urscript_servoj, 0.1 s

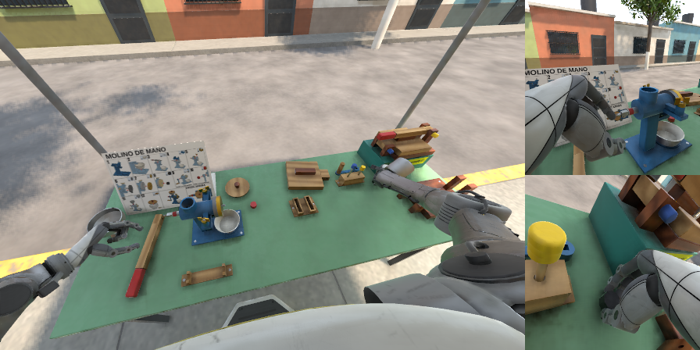R joints 25 59 -48 51 40 -32 64, 594 -742 20, 0 0 -100, 71 -70 0, 22, tips 16 32 133, 26 71 135, 6 70 134, -11 43 67. L joints -26 50 9 131 89 -37 -1, 422 333 212, 17 -67 -72, -93 13 -34, 20, tips 14 -25 134, 17 -76 135, 7 -47 80, -10 -43 71. Torso joints 823. Base. Head -12 49. Camera 130 -17 759, 64 -13 -75, -20 -98 0
servoj([0.4336, 1.0342, -0.8433, 0.8979, 0.7051, -0.5574, 1.1210]) # right
rq_move(200) # right
set_thumb([0.016, 0.032, 0.133]) # right
set_index([0.026, 0.071, 0.135]) # right
set_middle([0.006, 0.070, 0.134]) # right
set_ring([-0.011, 0.043, 0.067]) # right
servoj([-0.4578, 0.8728, 0.1501, 2.2800, 1.5473, -0.6434, -0.0100]) # left
rq_move(207) # left
set_thumb([0.014, -0.025, 0.134]) # left
set_index([0.017, -0.076, 0.135]) # left
set_middle([0.007, -0.047, 0.080]) # left
set_ring([-0.010, -0.043, 0.071]) # left
set_torso([0.823])
set_base([0.000, 0.000, 0.0000])
set_head([-0.2012, 0.8516])

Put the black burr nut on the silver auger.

servoj([0.4177, 1.0817, -0.8370, 0.9817, 0.6969, -0.5946, 1.1561]) # right
rq_move(235) # right
set_thumb([0.017, 0.052, 0.127]) # right
set_index([0.024, 0.059, 0.132]) # right
set_middle([0.006, 0.062, 0.131]) # right
set_ring([-0.011, 0.044, 0.064]) # right
servoj([-0.4588, 0.8726, 0.1508, 2.2802, 1.5485, -0.6432, -0.0116]) # left
rq_move(206) # left
set_index([0.016, -0.075, 0.135]) # left
set_ring([-0.011, -0.043, 0.071]) # left
set_head([-0.2001, 0.8525])
